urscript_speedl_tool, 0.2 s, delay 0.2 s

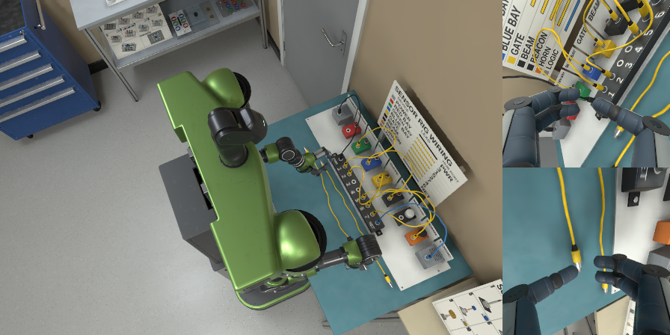R 280 1540 230, 39 92 7, 86 -38 34, 20, tips 0 -19 129, 12 18 130, -12 18 130. L 172 1450 625, 90 40 18, -25 81 -53, 17, tips 0 18 129, 12 -17 130, -12 -16 130. Base. Camera 2434, -10 92 39, 99 11 0

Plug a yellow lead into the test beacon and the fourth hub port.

speedl(in_tool([0.000, 0.000, 0.000, 0.00, 0.00, 0.00]), a=5) # right
rq_move(213) # right
set_thumb([0.000, 0.000, 0.000]) # right
set_index([0.000, 0.000, 0.000]) # right
set_middle([0.000, 0.000, 0.000]) # right
speedl(in_tool([-0.175, 0.076, -0.044, -0.73, -0.54, 0.35]), a=5) # left
rq_move(221) # left
set_thumb([0.000, 0.000, 0.000]) # left
set_index([0.000, 0.000, 0.000]) # left
set_middle([0.000, 0.000, 0.000]) # left
set_base([0.000, 0.000, 0.00])
